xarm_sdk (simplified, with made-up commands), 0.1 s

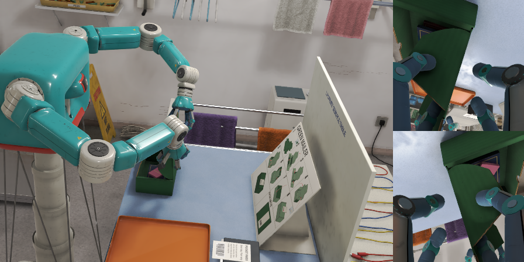R 490 -114 165, -1 52 -85, -41 78 48, 46, tips 0 -29 123, 34 0 124, 0 30 123, -30 0 123. L 493 100 168, -4 -51 -86, 46 75 -47, 52, tips 0 30 123, 41 0 125, 0 -36 124, -30 0 123. Base. Camera 574 -1538 1087, -1 87 -49, 99 6 9
right.set_servo_cartesian([489.9, -113.7, 165.0, 150.9, 12.0, -158.5])
right.set_gripper_position(308)
right.move_thumb(0.0, -29.3, 122.9)
right.move_index(34.2, 0.0, 123.9)
right.move_middle(0.0, 29.8, 122.9)
right.move_ring(-29.6, 0.0, 122.9)
left.set_servo_cartesian([493.5, 99.9, 168.0, -151.2, 12.2, 154.8])
left.set_gripper_position(350)
left.move_thumb(0.0, 29.6, 123.0)
left.move_index(41.2, 0.0, 124.6)
left.move_middle(0.0, -35.7, 123.9)
left.move_ring(-29.5, 0.0, 122.9)
base.move(0.0, 0.0, 0.0)

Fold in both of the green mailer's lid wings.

right.set_servo_cartesian([486.0, -105.6, 167.3, 149.8, 20.5, -159.3])
right.set_gripper_position(302)
right.move_thumb(0.0, -29.5, 122.9)
right.move_index(32.7, 0.0, 123.9)
right.move_middle(0.0, 29.1, 123.0)
right.move_ring(-30.1, 0.0, 122.8)
left.set_servo_cartesian([489.6, 92.0, 169.7, -150.3, 20.6, 155.6])
left.set_gripper_position(321)
left.move_thumb(0.0, 29.6, 123.3)
left.move_index(35.2, 0.0, 123.6)
left.move_middle(0.0, -30.7, 122.9)
left.move_ring(-29.9, 0.0, 123.0)
